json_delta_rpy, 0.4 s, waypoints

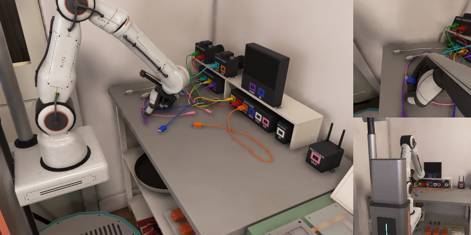R 433 161 860, -40 28 -87, 58 82 0, 13, tips 26 42 155, 25 90 157, 9 62 105, -14 57 94, -30 56 84. Base. Camera 55 -946 1504, 36 78 -51, 91 -42 -1

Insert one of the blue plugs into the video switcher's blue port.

{"arm": {"position": {"x": 1.0, "y": 0.4, "z": -3.7}, "rotation": {"roll": 0.4, "pitch": 0.0, "yaw": 0.4}, "thumb": {"thumb_x": -2.1, "thumb_y": -2.9, "thumb_z": 0.4}, "index": {"index_x": 0.8, "index_y": -8.0, "index_z": 0.1}, "middle": {"middle_x": -0.2, "middle_y": -0.6, "middle_z": -0.2}, "ring": {"ring_x": -0.1, "ring_y": 0.0, "ring_z": 0.2}, "little": {"little_x": 0.1, "little_y": -0.6, "little_z": 0.2}}, "base": {"forward": 0.0, "left": -0.6, "turn_left": 0.0}}
